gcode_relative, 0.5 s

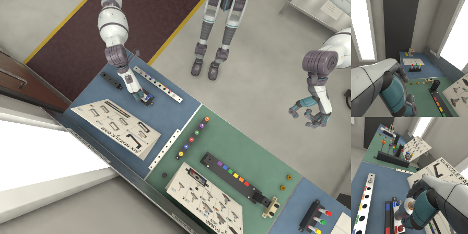R 706 -387 982, 0 1 -100, 83 56 0, 55, tips 22 20 153, 33 96 155, 9 95 154. L 733 405 1216, 60 -22 -76, -35 -94 0, 25, tips 24 -27 133, 25 -89 136, 9 -55 93. Base. Camera 990 -75 2014, -18 -6 -98, -25 97 -1

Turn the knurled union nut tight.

T1 G91 G1 X1.3 Y0.7 Z0.6 A0.0 B-0.7 C45.9 S54.6
T2 G91 G1 X0.0 Y0.0 Z0.0 A0.0 B0.0 C0.0 S24.4
